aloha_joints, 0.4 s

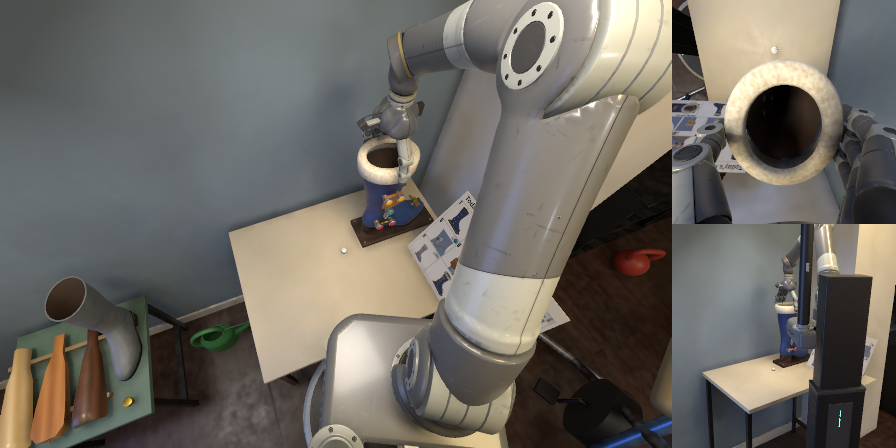R joints 8 26 19 100 -28 65 -28, 601 70 397, 0 0 -100, 90 44 0, 141, tips 0 -83 176, 30 77 178, 0 81 179, -30 76 178. Torso joints 891. Base. Head 5 59. Camera 8 163 1005, 51 5 -86, 9 -100 0
[0.134, 0.463, 0.332, 1.746, -0.484, 1.127, -0.492, 0.93, 0.000, -0.083, 0.176, 0.030, 0.077, 0.178, 0.000, 0.081, 0.179, -0.030, 0.076, 0.178, 0.891, 0.000, 0.000, 0.000, 0.087, 1.028]

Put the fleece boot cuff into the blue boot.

[0.133, 0.471, 0.330, 1.752, -0.482, 1.108, -0.484, 0.83, 0.000, -0.069, 0.179, 0.030, 0.066, 0.180, 0.000, 0.075, 0.181, -0.030, 0.065, 0.180, 0.891, 0.000, 0.000, 0.000, 0.087, 1.027]
